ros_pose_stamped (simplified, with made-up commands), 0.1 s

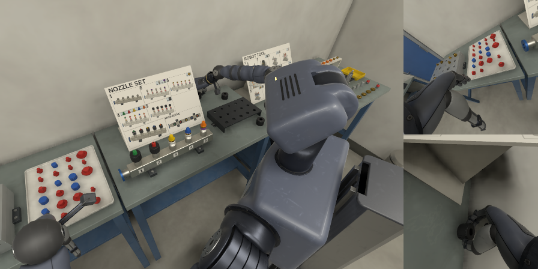R 677 -532 39, 31 -36 -88, 76 65 0, 34, tips 15 22 124, 24 71 125, 7 70 125, -10 40 62, -21 40 56. L 471 389 168, 0 0 -100, -100 0 0, 96, tips 15 12 123, 21 -106 124, 4 -106 125, -13 -107 122, -28 -104 102. Base. Camera 56 359 761, 39 -60 -70, -83 -56 1
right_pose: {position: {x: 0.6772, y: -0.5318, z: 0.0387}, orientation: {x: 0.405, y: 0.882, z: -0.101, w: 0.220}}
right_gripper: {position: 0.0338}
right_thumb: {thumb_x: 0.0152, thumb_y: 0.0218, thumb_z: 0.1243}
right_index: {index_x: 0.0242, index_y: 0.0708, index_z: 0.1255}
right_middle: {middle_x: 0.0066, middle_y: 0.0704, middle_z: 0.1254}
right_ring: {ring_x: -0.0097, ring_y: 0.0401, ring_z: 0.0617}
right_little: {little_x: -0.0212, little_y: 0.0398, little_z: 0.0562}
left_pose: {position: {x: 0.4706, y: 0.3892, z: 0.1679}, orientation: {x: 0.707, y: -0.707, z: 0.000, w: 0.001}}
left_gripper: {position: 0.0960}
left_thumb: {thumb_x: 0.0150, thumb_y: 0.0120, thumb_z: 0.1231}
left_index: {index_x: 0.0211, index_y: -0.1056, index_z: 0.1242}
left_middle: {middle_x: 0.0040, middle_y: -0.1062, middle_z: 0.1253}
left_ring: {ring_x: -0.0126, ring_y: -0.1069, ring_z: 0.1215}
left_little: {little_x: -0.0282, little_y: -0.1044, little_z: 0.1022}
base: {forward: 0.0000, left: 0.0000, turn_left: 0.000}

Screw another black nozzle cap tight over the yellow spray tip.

right_pose: {position: {x: 0.6694, y: -0.5331, z: 0.0595}, orientation: {x: 0.366, y: 0.898, z: -0.091, w: 0.224}}
right_gripper: {position: 0.0192}
right_thumb: {thumb_x: 0.0170, thumb_y: 0.0422, thumb_z: 0.1193}
right_index: {index_x: 0.0229, index_y: 0.0602, index_z: 0.1233}
right_middle: {middle_x: 0.0063, middle_y: 0.0600, middle_z: 0.1223}
right_ring: {ring_x: -0.0097, ring_y: 0.0401, ring_z: 0.0587}
right_little: {little_x: -0.0202, little_y: 0.0408, little_z: 0.0542}
left_pose: {position: {x: 0.4705, y: 0.3894, z: 0.1679}, orientation: {x: 0.707, y: -0.707, z: 0.000, w: 0.000}}
